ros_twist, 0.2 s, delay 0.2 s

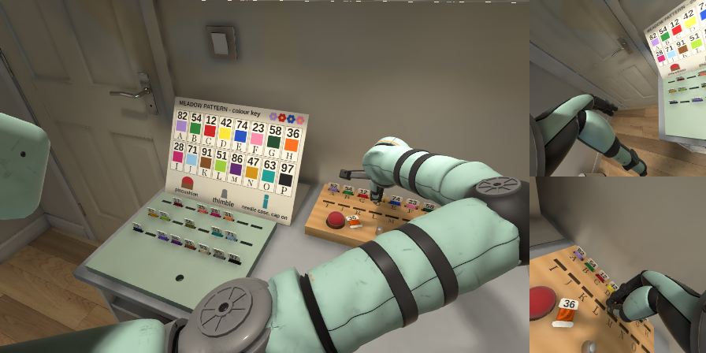R 487 -594 107, 0 -1 -100, 82 -57 1, 0, tips 13 36 104, 20 42 105, 5 42 104. L 447 123 344, 0 1 -100, -98 -19 0, 81, tips 13 10 103, 18 -89 104, 3 -90 105. Base. Camera -72 -242 639, 80 -12 -59, -18 -98 -5

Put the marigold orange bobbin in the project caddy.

right_twist: {linear: {x: 0.001, y: 0.006, z: 0.000}, angular: {x: 0.00, y: 0.00, z: 0.00}}
right_gripper: {position: 0.000}
right_thumb: {thumb_x: 0.000, thumb_y: 0.000, thumb_z: 0.000}
right_index: {index_x: 0.000, index_y: 0.000, index_z: 0.000}
right_middle: {middle_x: 0.000, middle_y: 0.000, middle_z: 0.000}
left_twist: {linear: {x: 0.000, y: 0.000, z: 0.000}, angular: {x: 0.00, y: 0.00, z: 0.00}}
left_gripper: {position: 0.081}
left_thumb: {thumb_x: 0.000, thumb_y: 0.000, thumb_z: 0.000}
left_index: {index_x: 0.000, index_y: 0.000, index_z: 0.000}
left_middle: {middle_x: 0.000, middle_y: 0.000, middle_z: 0.000}
cmd_vel: {linear: {x: 0.000, y: 0.000}, angular: {z: 0.00}}
